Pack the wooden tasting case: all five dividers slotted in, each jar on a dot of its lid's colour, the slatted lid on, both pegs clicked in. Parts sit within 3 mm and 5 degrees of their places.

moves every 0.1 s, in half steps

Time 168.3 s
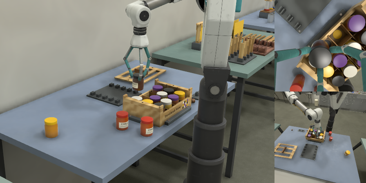C522 R507657694500600500594500466047t500470699i526515699m474515699e577553739

R539518489
hold
hold
hold
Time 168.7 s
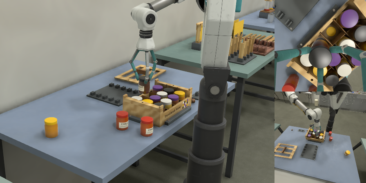C522 R512659693500600500594500465047t500470699i526515699m474515699e579552739

hold
hold
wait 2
R500498496
R498498496
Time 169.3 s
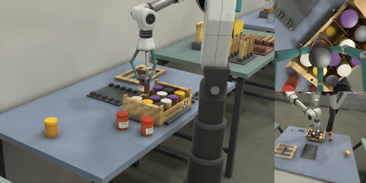C522 R512659693501600500594499465047t500470699i526515699m474515699e579552739

hold
hold
hold
R504508496i484492496m516489496
R506524495
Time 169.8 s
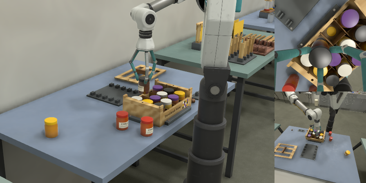C522 R512660693500600500594500465047t500470699i526515699m474515699e579553739

R506554495
R504578496
R504586496
R502580498
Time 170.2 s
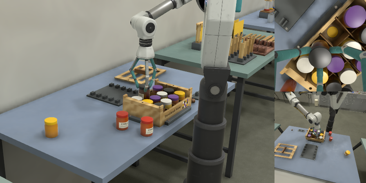C522 R512671693501600500594499465047t500470699i525515699m473515700e575557739

R502558498
R502536498i486491496m517491495
R502516496
R502506496
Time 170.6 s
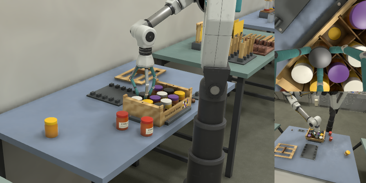C522 R512679693501600500594499465047t500470699i525515699m474515700e573561739

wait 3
Rt500506499i492496498m508495498
R500496498t500501500i499500500m500500501
Rt500499500i501500500m499500500
R500492498t500498500i501501500m499501500
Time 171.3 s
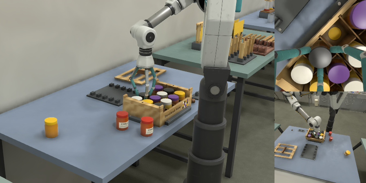C522 R512680693501600500594499465050t500469699i527516699m473516700e572561739

R502476496t500498500i501501500m498501500
R500454496t500498500i501501500m498501500
R493432491t500499500
R480420480
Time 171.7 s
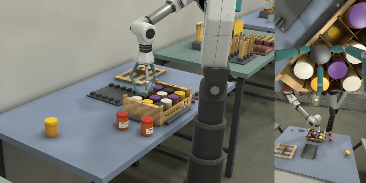C522 R512674693500600500594500465054t500467699i528517699m471517700e574559739

R447432457500502500500i501500500
R415452435500504500500e424538494
R385480414500506500500t500499500
R370498403500508500500
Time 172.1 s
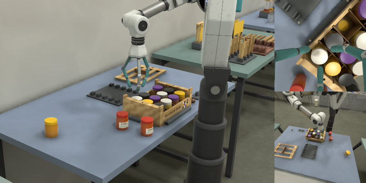C522 R500665684500600500593500464054t500466699i529517699m470517700e564563738

R362508396500508500500
R362510394502508502500
R363510392502506502500
R362512394502506502500e358552420
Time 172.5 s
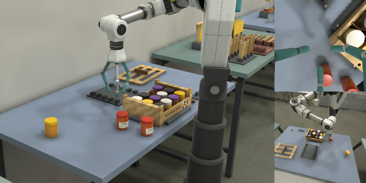C522 R477667667500600500591500460055t500466699i529517699m470517700e538577729

R362512394500508502500
R362512394500508502500
R362512394500508502500
R362512394500508502500
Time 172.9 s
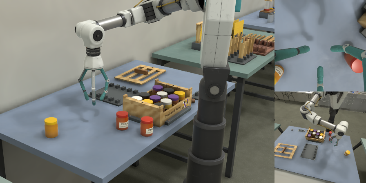C522 R454670650501600500590499456055t500466699i529517699m470517700e516584712

R362512396
R362512396500506502500
R364510396500506502500
R372510401500508502500
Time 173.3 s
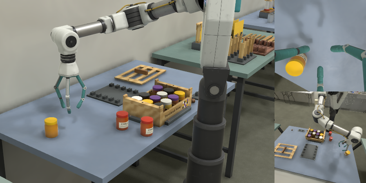C522 R431672633501600500588499452055t500466699i529517699m470517700e498587690

R396508419
R427506442
R460502469502502504500
hold
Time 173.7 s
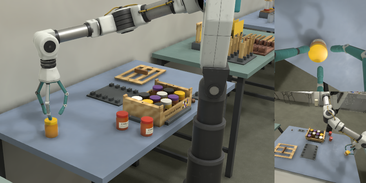C522 R416673622501600500587499450055t500466699i529517699m470517700e489586672

R496498496
hold
hold
hold
R502508498t500497500i503502500m498501499
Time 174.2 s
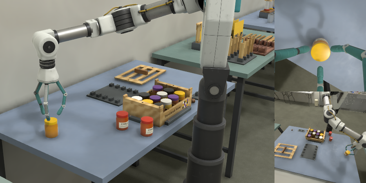C522 R415673622500600500587500450055t500466699i529517699m470517700e488586672

R502518500
R502532498m498501500
R502536498
R502534498
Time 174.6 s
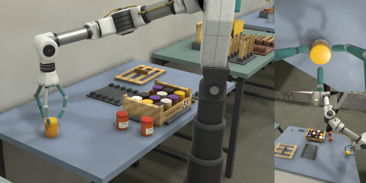C522 R415678622500600500587500450061t500463699i532518699m468518700e489587670

R502526498
hold
hold
hold
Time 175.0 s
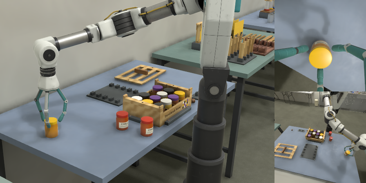C522 R415681622500600500587500450061t500463699i532518699m468518700e489589669

hold
R502498498
hold
R504498498
hold
R504498498
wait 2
Rt500504500i496498500m505497500
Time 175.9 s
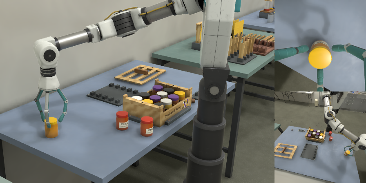C522 R416682622500600500587500450061t500463699i532518699m468518700e489589670

hold
Rt500504500i496498500m505497500
Rt500504500i496497500m501500500
Rt500504500i496497500
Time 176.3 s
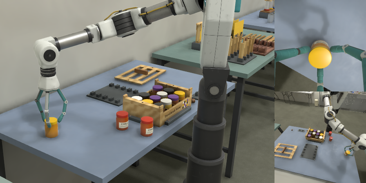C522 R416682622500600500587500450050t500468699i527516700m472516700e489589670

Rt500504500i496497500
Ri496498499m506496499
Rt500507498i490495497m513492497
Rt500512497i484491495m518489495
hold
R502486498
R502468498
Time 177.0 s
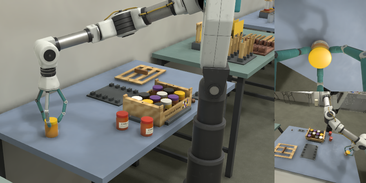C522 R416681622500600500587500450047t500470699i525515699m474515700e489589670

R502442498
R502418498
R502400500
R502392500
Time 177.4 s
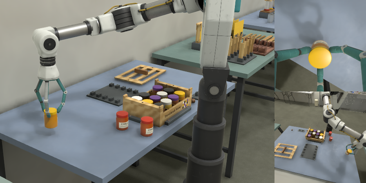C522 R416669622499600500587501450047t500470699i525515699m474515700e489585673

R513396507
R530404521
R561422543500502498500
R592448570
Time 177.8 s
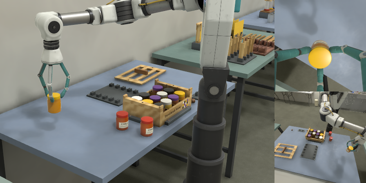C522 R421654626499600500586501449047t500470699i525515699m474515700e489578681

R619472590498504498500
R634488604
R640494606500504500500
R640494606
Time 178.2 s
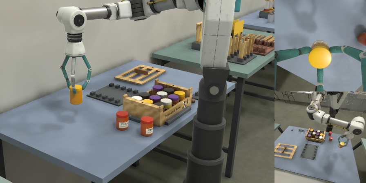C522 R442652643499600500585501448047t500470699i525515699m474515700e504578704

R640496604500504498500
R638496604
R640496604500504498500
R640496604
